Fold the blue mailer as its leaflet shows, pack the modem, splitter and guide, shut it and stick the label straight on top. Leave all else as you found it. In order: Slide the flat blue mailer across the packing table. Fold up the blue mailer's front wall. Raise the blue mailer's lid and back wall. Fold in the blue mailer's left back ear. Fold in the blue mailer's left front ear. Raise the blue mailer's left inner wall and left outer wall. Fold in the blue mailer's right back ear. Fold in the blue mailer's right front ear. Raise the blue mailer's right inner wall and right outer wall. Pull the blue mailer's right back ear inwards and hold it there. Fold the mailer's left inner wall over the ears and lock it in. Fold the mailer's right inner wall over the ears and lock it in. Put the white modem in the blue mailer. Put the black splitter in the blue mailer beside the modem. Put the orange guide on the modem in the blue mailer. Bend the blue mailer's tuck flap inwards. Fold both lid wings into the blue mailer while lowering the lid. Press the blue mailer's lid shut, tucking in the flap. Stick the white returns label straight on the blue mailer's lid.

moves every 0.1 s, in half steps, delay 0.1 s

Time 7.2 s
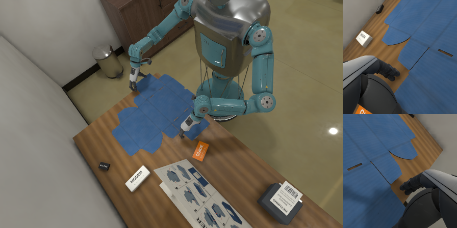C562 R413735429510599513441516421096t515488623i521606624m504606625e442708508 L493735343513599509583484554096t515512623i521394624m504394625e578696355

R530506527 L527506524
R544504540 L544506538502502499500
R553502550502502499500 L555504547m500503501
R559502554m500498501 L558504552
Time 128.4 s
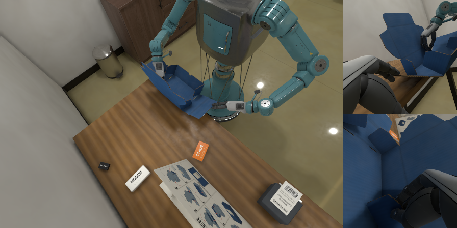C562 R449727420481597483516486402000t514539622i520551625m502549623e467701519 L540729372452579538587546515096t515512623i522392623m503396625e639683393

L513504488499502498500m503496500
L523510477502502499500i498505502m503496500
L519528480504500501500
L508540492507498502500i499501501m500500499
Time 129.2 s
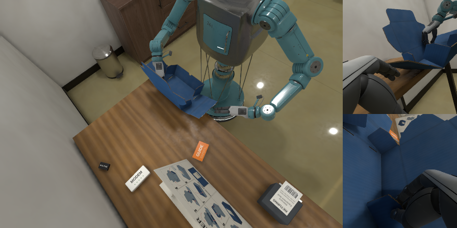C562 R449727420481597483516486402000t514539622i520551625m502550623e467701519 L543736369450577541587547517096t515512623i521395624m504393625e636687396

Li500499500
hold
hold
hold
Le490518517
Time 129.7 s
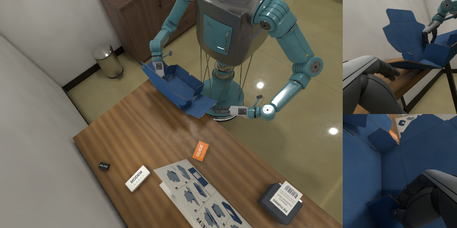C562 R449727420481597483516486402000t514539622i520551625m502550623e467701519 L543736369450576541587547517096t515512623i521394624m504394625e636687396

Le482534532
L498500501e479538535
Le482528526
L499500498
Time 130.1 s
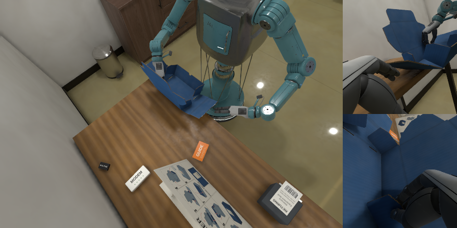C562 R449727420481597483516486402000t514539622i520551625m502550623e467701519 L543736369450576541587547517096t515512623i521394624m504394625e633693401

hold
hold
hold
Rt504530484m503490495 L479500522500498500500
L458498545500496500500
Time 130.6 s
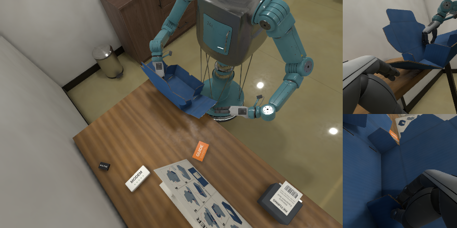C562 R449727420481597483516486402000t514539622i520551625m502550623e467701519 L543736369450576541587547517096t515512623i521394624m504394625e632694403

L456484550504494501500
L464466543509494502500
Rm497488493 L469452538509496502500
L466444536505496503500
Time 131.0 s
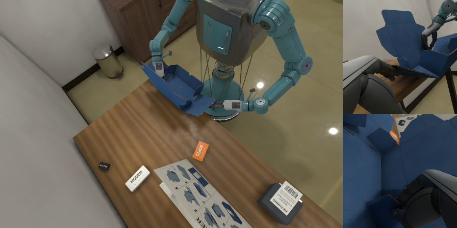C562 R449727420481597483515486402000t514539622i521551625m508550624e467701519 L535732378449575541586547522096t515512623i521394624m504394625e633695406

L464444541507494502500
L463450546509488504500
L459464553507480502500
L454478558505474503500
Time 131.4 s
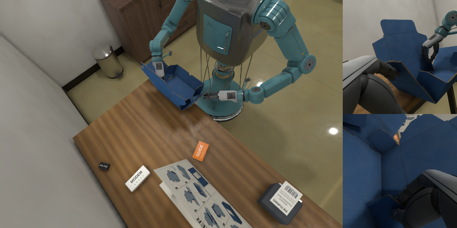C562 R449727420481597483515486402000t513540622i520551625m504550624e467701519 L528721387445572542584547529096t515512623i521395624m504394625e636693407

L449492558499472504500
L450506551495474505500
L448516545495476504500
L449520539496480499500i501499500
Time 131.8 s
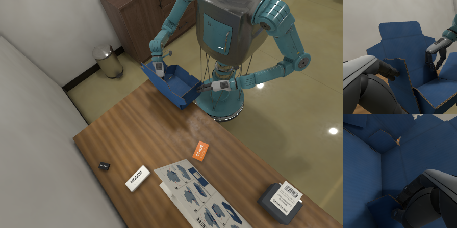C562 R449727420481597483515486402000t513540622i520551625m504550624e467701519 L517718399436570531575549544096t515512623i521394624m504394625e633699419

L449516526498484494500
L449512512502490491500
L450510493501494489500e435526512
Rt506530485m501489494 L453510480498498486500e445524474
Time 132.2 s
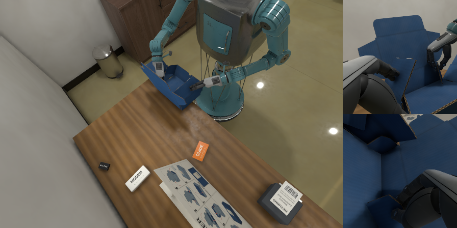C562 R449727420481597483515486402000t513540622i520551625m504550624e467701519 L507721404434572522570548553096t515513623i521394624m504394625e619707438

L461512478496502478500e451520459
L470516483494506472500e454516453
L479518491495508466500i500499500e457514443
L484520496494508462500t501498501e463510433
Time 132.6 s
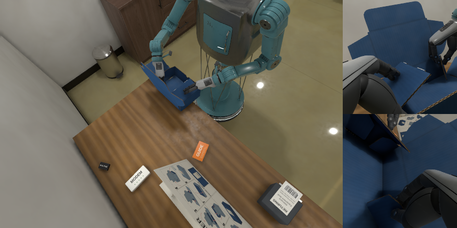C562 R449727420481597483515486402000t514539622i520551625m504550624e467701519 L499722401443580520575541552096t515513623i522395624m504392625e608711432

L491514496497506474500m499503501e476504451
L499512496499502488500i499500500e491500475
L501512498t500497501e497500490
Lt500497501m498506501
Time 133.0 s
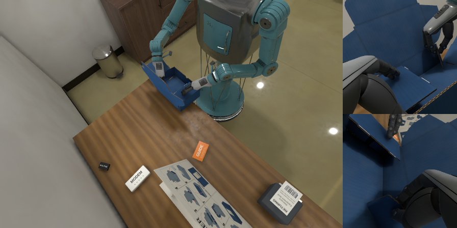C562 R449727420481597483515486402000t514539622i520551625m504550624e467701519 L497724401457588519582530549096t516513623i522394624m505390624e604712424

L503512495500504494500t500498501i500503501m499508501
L508510492496516493500t500499500i500508501m499512501
R502512499 L517508487491530490500i500511501m499515501
R504512499502500499500 L524508489487536491500i500513500
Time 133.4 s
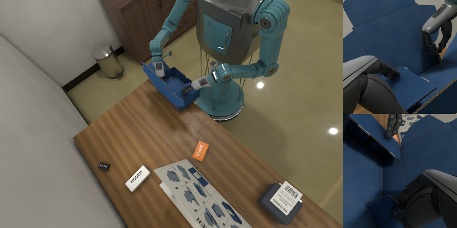C562 R449727420481597483515486402000t514539622i520551625m504550624e467701519 L498724400458589518584531544096t517514622i521398625m505391624e604712420

L526508495485536492500i500511500m499515501
L522510496484538494500i500512500m499514501
R504514501501500498500 L517508493486538495500i500510500m500514501
Rt506530485m501488493 L511508489487538497500i500505500m500514501
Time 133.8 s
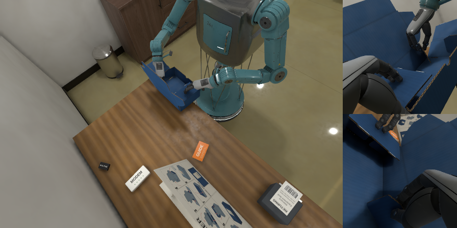C562 R449727420480597483515486402000t514539622i520551625m504550624e467701519 L502724399465592517593532518091t516512623i521414625m504399624e609707405

L505508486487538497500i500505500m500513501
R504514499501500498500 L498510484489538499500m500512500
Rm502489494 L493508481492538500500m500512500e479474446
R506514500502500499500 L490508478492540500500m500512500e470478452
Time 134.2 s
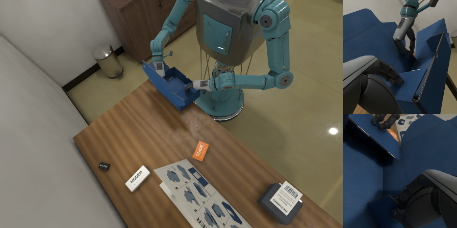C562 R450727420480597483514486402000t514539622i520551625m503550624e467702519 L502723397468593517593534489083t516511623i521420625m504409625e609701391

R506514500502500499500m503491495 L485508477490540501500t500479504i500510499m500504500
R504514499501500498500 L483508476490538503500t501462502i500519496m500507499
R504512499501500498500 L479508475493538504500t502451497i499525494m500510499
Rm499487492 L472508474497538503500t502464493i499522493m500510498
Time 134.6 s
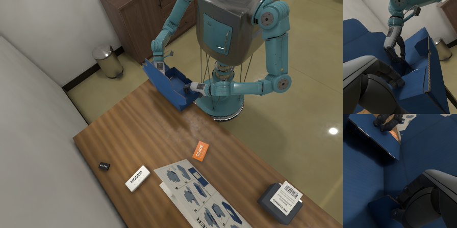C562 R450728421480596483513486402000t515539622i520551625m506550624e468702520 L499723394470593520585536462056t516493626i521427625m504417625e602697383

R504512499501500498500m499486490 L465506479497538505500t501485496i499511497m500504499
R504512499501500498500 L458504483500538506500t500483494i500518497m500514499
R508512498501500498500m500488493 L455506488500536506500t498490496i500511500m500510500
Rt506531484m501491495 L465510495490524494500t496494498i500503502m500505501
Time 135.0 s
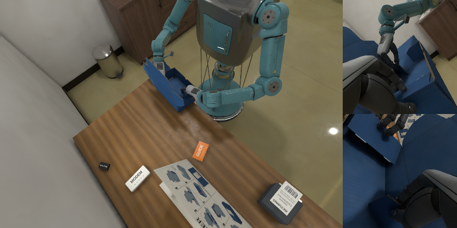C562 R450728421479596483512486402000t514539623i520551625m504549623e468702520 L493724390473593526570537439027t518478625i521444622m504429623e588695378

L478516504479510483500t497495499m500498501
L486520508473502478500t497494499i500498501m500497501
Rm502493496 L489522507473500476500t498495500i500498501
L493522506475500476500t499495500i500498501m500498501
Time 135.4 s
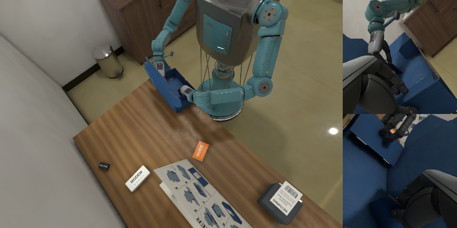C562 R449728421478596484511486402000t514538623i520551625m503548623e468702520 L488725390485597516566523428032t517486624i521446624m504433624e578691376

L495520505477500477500t500495500i500498501
Rm501491494 L497514503484500486500t501495500
Li500499500m500499500
Rm500489493 Lt500494500i500499500
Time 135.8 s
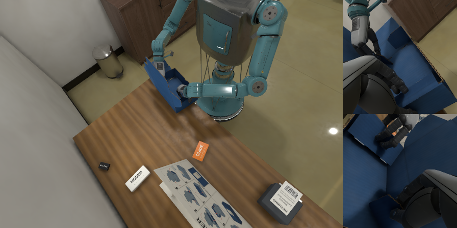C562 R449728421478596484511486402000t515538623i520551625m506548623e469702520 L487728391499600500567500426037t516489625i521443625m504432625e571689375

Rm498487492
Rm499489493 Li500499500
Rm501492495 L501506496502500501500t500496500
Rm500491494 L499510490505502503500t500499500i500501500
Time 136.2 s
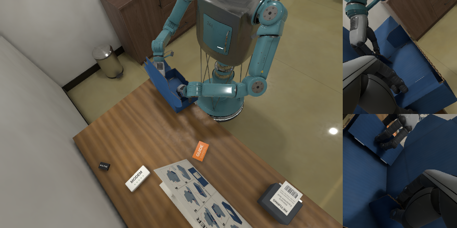C562 R450728421479596484511486402000t515538623i520551624m505548623e469702520 L487728391500600499567500426039t516490625i521442625m504431625e571688375

Rm500489493 L498512484507506504500t500499500i500501500
L495512483507508504500t499490499i500499500
Rm500490494 L495512481505508505500t500482498i500504498m500503499
Ri498477487m502494497 L495512481506506507500t500474496i499510496m500506498
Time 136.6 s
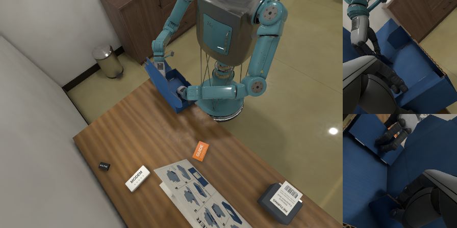C562 R450728421479596483512486402000t515539623i520551625m503548623e469702520 L486730389497600503564504424041t516491625i521441625m504431625e570689375

L495512481506506507500i499512496
Rt505531484m501493496 L493510483508508506500t499483498i499508498m500502500
Ri498478488m500490494 L489510484508508506500t498491500i500501500m500498501
L489510484508508506500t497496500i500497501m500497501
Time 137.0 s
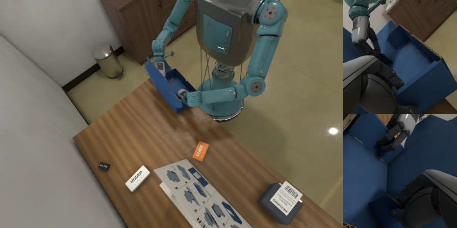C562 R450728421479596484512486402000t515539623i521551625m505549624e469702520 L486732386494600508560509421026t518482624i521447623m504436623e569688375

Rm500489493 L492510486505506505500t497498500i500497501m500497501
Rm498485490 Lt497499500i500498501m500497501
Ri498478487m499487491 Lt498500500i500499501
Ri498477487m501492495 Lt499501500i500499500
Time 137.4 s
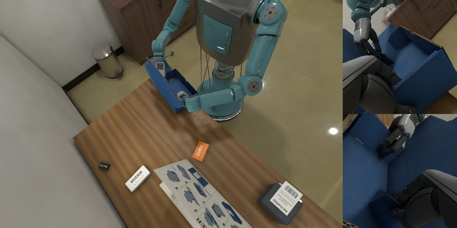C562 R450728421479596483512486402000t515539623i521551625m504548623e469702520 L484733384492599511556514419031t516483624i521442625m504433625e566688376

Rm501493496 Lm500499500
Ri498478488m501492495 Lt500501500
Rm500490494
hold
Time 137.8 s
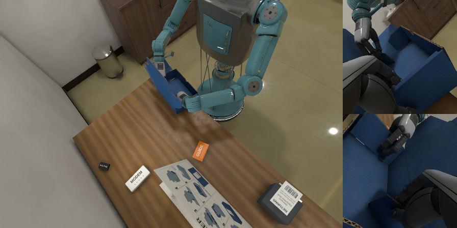C562 R450728421479596483512486402000t515539622i521551625m505549624e469702520 L484733384492599511556514419034t515485624i521440625m504431625e566688376

Rm499486491
Lt502484500i499516493m500511501
Lt501482501i500505500m500518492
Rm501492495 Lt499482500i500516492m501518491
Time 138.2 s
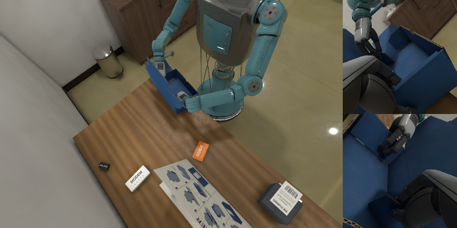C562 R451728420479596483512486402000t515539622i521551625m504549623e469702520 L484733384492599511556514419031t515483625i521443624m504433626e566688376

Rm501493496 Lt499478498i499518491m501517490
Rm501491495 Lt499471494i498517491m501516488
Rm500489493 Lt499468493m500515488
R502510499 Lt498467493m501515488
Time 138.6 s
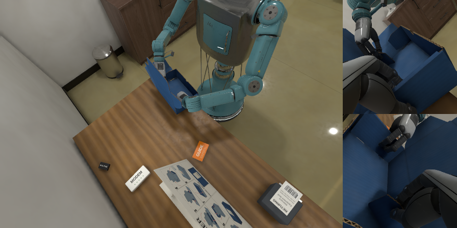C562 R451728420479596483512486402000t515539622i521552625m506549624e469702520 L484733384492599511557514419018t515482627i523450622m505449619e566687376

Rm499486491 L500504500502502501500t497466492m500515488
Rm500491495 Lt496465491
hold
Ri498477487m501494497
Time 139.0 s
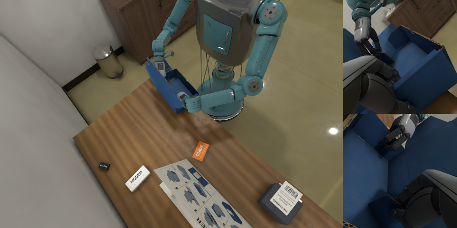C562 R451728420479596483512486402000t515539622i521552625m503549623e469702520 L485733383492599511556513418010t514478627i523455620m505454615e566687376

Rm502497499 Lt500467491
Lt501463488
Ri498478487m502495497 L495502505505500505500t501461486
Rt504530485m501493496 L496502501513500511500t501460485
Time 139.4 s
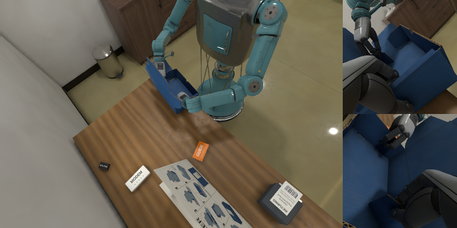C562 R450728421479596483512486402000t515539622i521552625m503549624e469702520 L485733383492599511556513418005t513476627i522456619m505455614e567687376

Rm501492496 L499502498521502515500
L499502498526502518500t500460484
L499502498526500518500
L501502498526500518500
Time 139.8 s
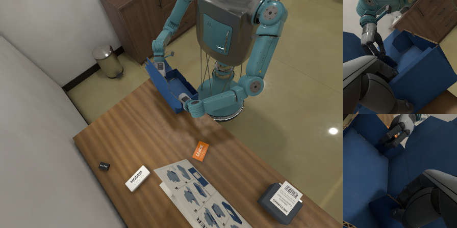C562 R450728421479596483512486402000t515539622i521552625m503549624e469702520 L485733382485596522555526420006t513474626i523454620m505452615e568689376

L499504498523500516500
L498504501
hold
hold
